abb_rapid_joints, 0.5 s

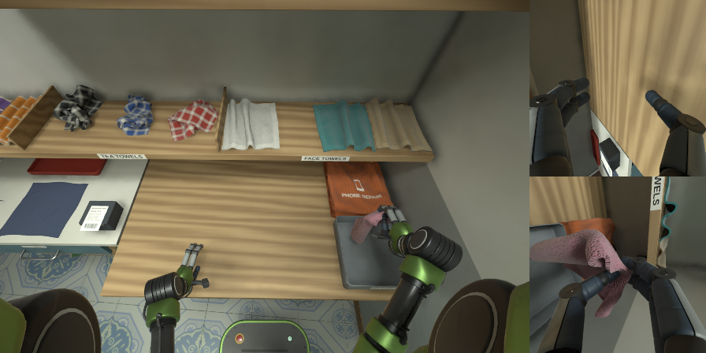R joints 36 -18 131 13 -94 -31, 449 -373 328, 89 -2 -45, 45 -1 89, 0, tips 0 -5 141, 12 10 146, -12 9 146. L joints 15 -33 113 6 -67 -26, 369 241 137, 80 -12 -58, -58 9 -81, 78, tips 0 49 145, 12 -47 146, -12 -47 146. Torso joints 817. Base. Head 0 54. Camera 104 0 1013, 58 0 -81, 0 -100 0
T_ROB_R: MoveAbsJ [36.2,-18.0,131.4,13.0,-94.0,-31.5], vmax, fine, tool0;
T_ROB_R: g_MoveTo 0.0;
T_ROB_R: Set_thumb [0.0,-5.0,140.9];
T_ROB_R: Set_index [11.5,10.0,146.2];
T_ROB_R: Set_middle [-11.5,9.3,146.4];
T_ROB_L: MoveAbsJ [15.5,-33.2,112.7,6.3,-66.5,-26.2], vmax, fine, tool0;
T_ROB_L: g_MoveTo 78.5;
T_ROB_L: Set_thumb [0.0,48.5,145.3];
T_ROB_L: Set_index [11.5,-47.0,146.5];
T_ROB_L: Set_middle [-11.5,-47.1,146.4];
Set_torso [817.1];
Set_base [0.0,0.0,0.0];
Set_head [0.0,54.5];

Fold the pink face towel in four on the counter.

T_ROB_R: MoveAbsJ [52.1,-9.5,123.4,17.5,-98.9,-46.8], vmax, fine, tool0;
T_ROB_R: Set_thumb [0.0,18.8,126.2];
T_ROB_R: Set_index [11.5,-16.3,131.6];
T_ROB_R: Set_middle [-11.5,-17.7,130.9];
T_ROB_L: g_MoveTo 79.0;
T_ROB_L: Set_thumb [0.0,48.8,145.3];
T_ROB_L: Set_index [11.5,-47.4,146.5];
T_ROB_L: Set_middle [-11.5,-47.7,146.1];
Set_base [0.1,-0.1,0.0];
